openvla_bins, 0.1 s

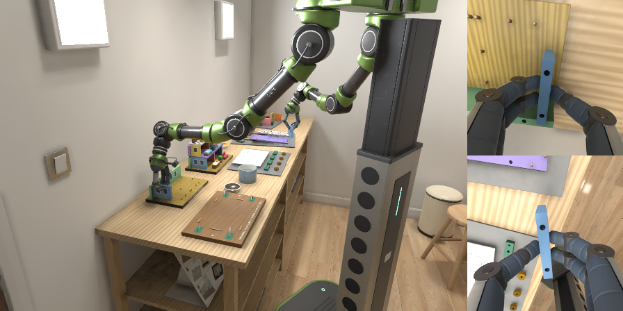R 350 -174 1989, 0 94 35, 100 -3 6, 6, tips 0 -12 145, 12 11 146, -12 11 146. L -305 132 1393, 2 91 41, -33 39 -86, 6, tips 0 11 144, 12 -12 146, -12 -12 146. Base. Camera 1537, 0 -93 -35

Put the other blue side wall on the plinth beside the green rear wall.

128 128 128 128 128 128 0 128 128 128 128 128 128 128 128 128 129 131 129 128 128 128 0 128 128 128 128 128 128 128 128 128 128 128 128
